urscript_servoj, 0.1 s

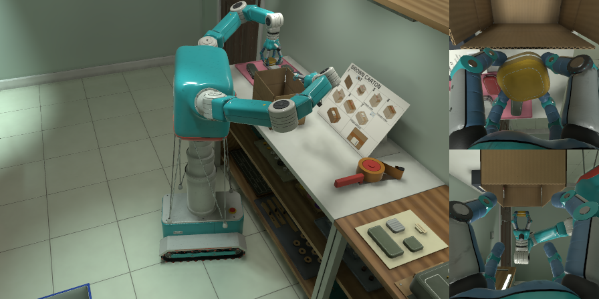R joints 96 68 -73 94 -28 67 72, 452 -122 281, -18 79 -58, -78 24 58, 85, tips 0 -49 123, 49 0 123, 0 49 123, -49 0 123. L joints 99 76 -66 119 114 -97 126, 376 252 222, 0 0 -100, -53 -85 0, 54, tips 0 35 123, 36 0 123, 0 -32 122, -31 0 122. Torso joints 349. Base. Camera -42 -1612 1112, 8 78 -61, 100 -9 2
servoj([1.6754, 1.1954, -1.2766, 1.6453, -0.4867, 1.1657, 1.2511]) # right
rq_move(82) # right
set_thumb([0.000, -0.049, 0.123]) # right
set_index([0.049, 0.000, 0.123]) # right
set_middle([0.000, 0.049, 0.123]) # right
set_ring([-0.049, 0.000, 0.123]) # right
servoj([1.7280, 1.3244, -1.1550, 2.0847, 1.9953, -1.6945, 2.1946]) # left
rq_move(147) # left
set_thumb([0.000, 0.035, 0.123]) # left
set_index([0.036, 0.000, 0.123]) # left
set_middle([0.000, -0.032, 0.122]) # left
set_ring([-0.031, 0.000, 0.122]) # left
set_torso([0.349])
set_base([0.000, 0.000, 0.0000])

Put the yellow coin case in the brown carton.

servoj([1.6724, 1.1954, -1.2773, 1.6466, -0.4870, 1.1639, 1.2489]) # right
rq_move(80) # right
servoj([1.7912, 1.1283, -1.1899, 2.0274, 1.9827, -1.6688, 2.3430]) # left
rq_move(177) # left
set_thumb([0.000, 0.017, 0.117]) # left
set_index([0.012, 0.003, 0.114]) # left
set_middle([0.004, -0.013, 0.115]) # left
set_ring([-0.014, 0.003, 0.116]) # left
set_torso([0.351])
set_base([0.000, 0.000, 0.0005])
